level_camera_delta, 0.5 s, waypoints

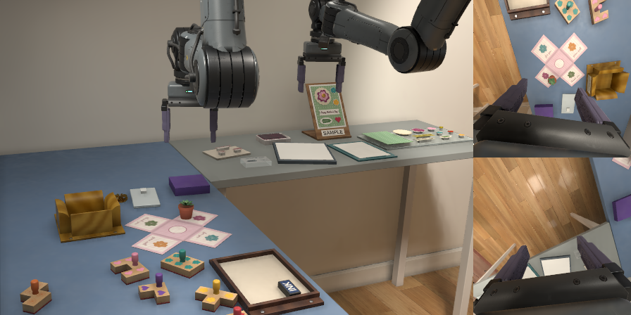R 233 265 1535, 0 100 0, -100 0 -7, 94. L -100 332 1245, 0 100 0, -100 0 -7, 94. Base. Camera 561, 1 29 96, 100 -2 0

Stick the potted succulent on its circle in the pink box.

R500544500 L500543500 B500500500
